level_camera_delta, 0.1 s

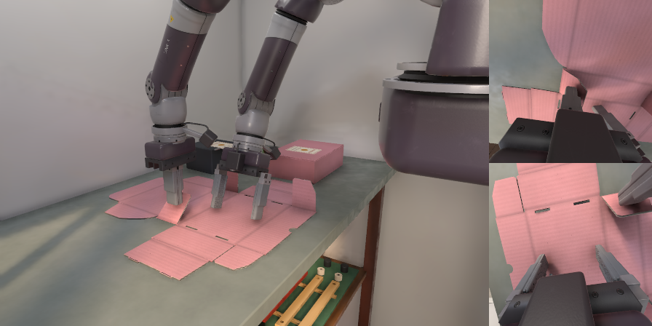R -21 299 696, -20 94 -28, -82 0 57, 94. L -147 271 687, 0 100 -1, 57 0 82, 0. Base. Camera 318, 0 28 96, 100 1 0

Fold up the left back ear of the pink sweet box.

R500507500500500500501 L509523512501500500500 B500500500
